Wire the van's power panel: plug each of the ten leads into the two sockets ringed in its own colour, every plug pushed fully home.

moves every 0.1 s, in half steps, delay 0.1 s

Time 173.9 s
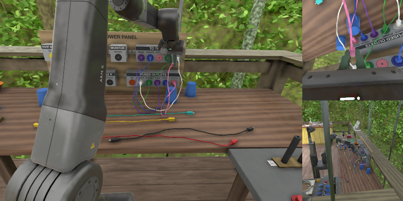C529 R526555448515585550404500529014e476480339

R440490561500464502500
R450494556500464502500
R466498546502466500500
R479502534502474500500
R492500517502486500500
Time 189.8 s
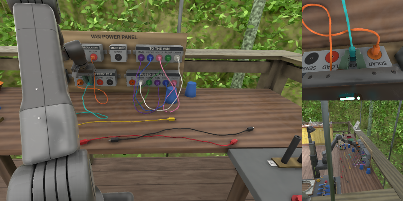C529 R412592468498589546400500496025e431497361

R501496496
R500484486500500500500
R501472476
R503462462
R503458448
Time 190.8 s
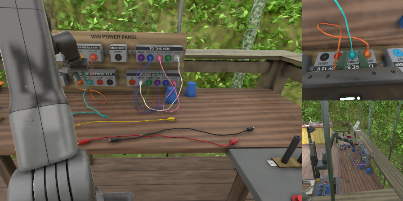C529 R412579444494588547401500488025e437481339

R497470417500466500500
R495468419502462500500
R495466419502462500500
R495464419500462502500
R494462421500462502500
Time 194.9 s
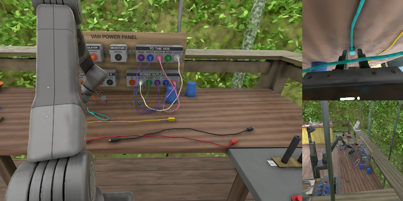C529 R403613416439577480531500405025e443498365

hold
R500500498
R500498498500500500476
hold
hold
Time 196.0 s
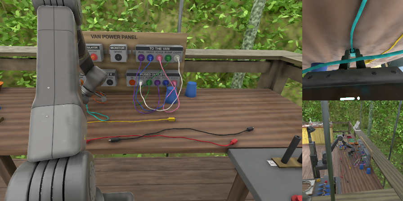C529 R403614416439577480531500405013e443498365

R500442498
R500430498
R500418498
R500412498
R500410500
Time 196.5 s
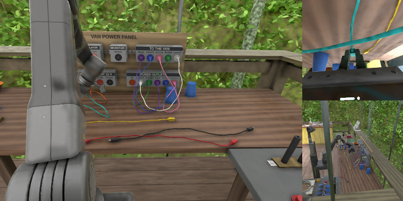C529 R403596416439577481531500405013e445489355

R500410498500502500500
R499410496500510502500
R495412489500520502500
R491420475500530502500
R487424460500534502500
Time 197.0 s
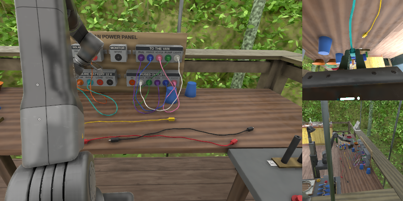C529 R403573415437577487521500402013e449479339

R482426453500536502500
R478428455500536502500
R473430460500536502500
R468430468500538502500
R456432484500538502500
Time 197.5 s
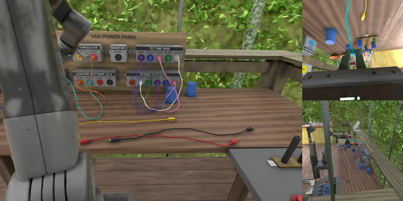C529 R397554404435575509487500401013e453470313

R445442505502536502500
R441468535502536502500
R442494557500538502500
R448518570499538504500
R458534571502538502500
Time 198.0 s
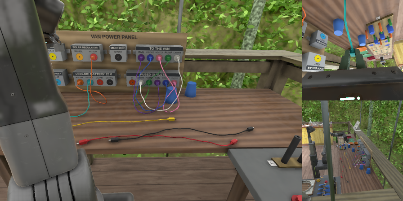C529 R382545411441575530454500411013e449471313

R465544570504538503500
R469550567502538502500
R473556565502538502500
R475560563502538500500
R478564558502538500500
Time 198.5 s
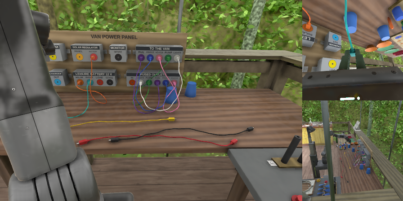C529 R372560431455573551425500434013e436477326

R482566556504538501500
R485568554504538503500
R485572552502538502500
R486574549502538500500
R488572547504538501500
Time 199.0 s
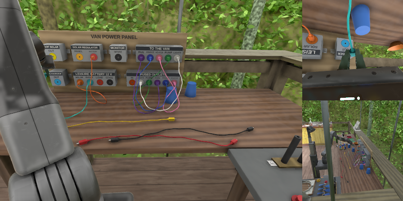C529 R367576444473572564408500461013e421488341

R493564541504538503500
R495556538504536503500
R498540532502532500500
R501526526502528500500
R504510515
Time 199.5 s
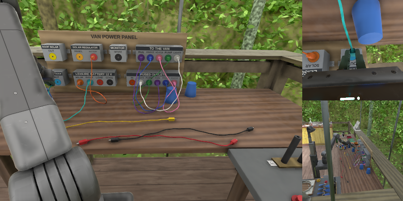C529 R364592456496571571400500494013e410500351

R504502503500506500500
hold
hold
R503496508492500501500
R502492514482500500500
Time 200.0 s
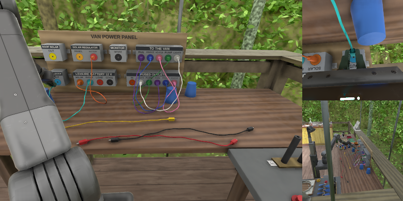C529 R365592456498571570400500496013e410502352

R500494516
R498496514494500499500
R500498516
R502496516
R502498514502500500500
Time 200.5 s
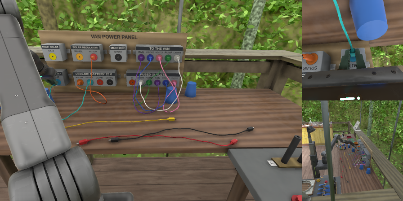C529 R364592461498577564400500497013e408504354

R502500518
R500500516
hold
hold
R500500518506498503500
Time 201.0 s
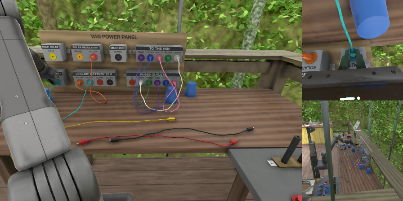C529 R364591462499577564400501497013e408505355

R501502522
R501502524506500501500
R501504522
hold
R501504522
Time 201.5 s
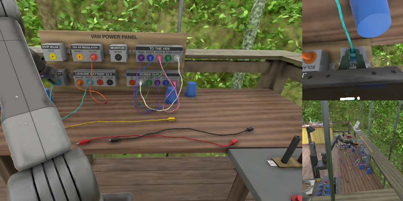C529 R364592463499576564400501497013e408506356

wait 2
R500502512
R502500502502500502511
R502498500
R502498502502500500500
hold
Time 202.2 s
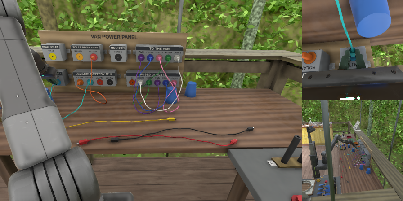C529 R364591463498577564400500497015e408505356

hold
hold
R503494494
R502486488
R503472478500498500500
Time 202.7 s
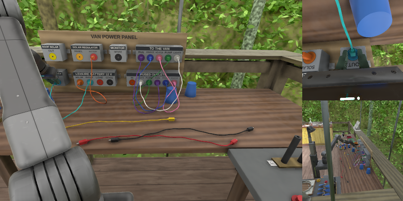C529 R364591463498576565400500497024e409505355

R503458464498488500500
R504454452498478500500
R506458438496470499500
R508468426496466499500
R511480419496464499500
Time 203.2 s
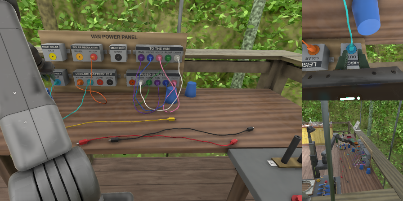C529 R365581451487577562402500479024e416492344

R513490415496462499500
R514500413494462499500
R514506413494462497500
R513514415496462497500
R515518415496462497500
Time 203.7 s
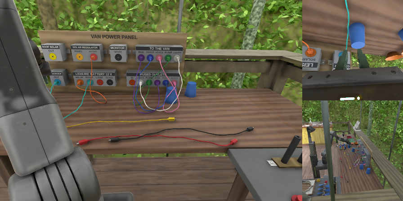C529 R368581426467580550417500444024e426482332

R515522417496462497500
R515526417496462497500
R517532419496462497500
R518536424497462496500
R518544428497462496500
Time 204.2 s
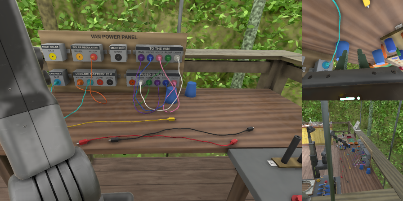C529 R372588407455582536438500421024e432477326

R517550432497462496500
R517554446497462496500
R513554461499462496500
R509548477498466498500
R506536487498472498500
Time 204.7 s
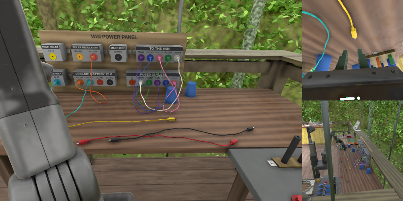C529 R375603393448584516470500404024e431480331

R505518495498484498500
R502504498
hold
hold
R500508498500502500500
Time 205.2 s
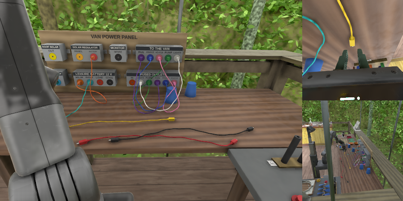C529 R376606392448585512477500403024e430481334

R500518498500506500500
R500530498500506500500
R500532498500506500500
R500526500
R500514498
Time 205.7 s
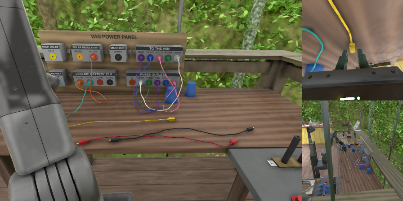C529 R375613392449585514473500404024e427484337

R502508498
R502506498
hold
hold
R502500498502500500476
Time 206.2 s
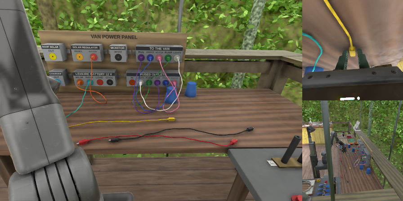C529 R375614392449585514473500404024e426485338

hold
R500498498500500500500
hold
hold
hold
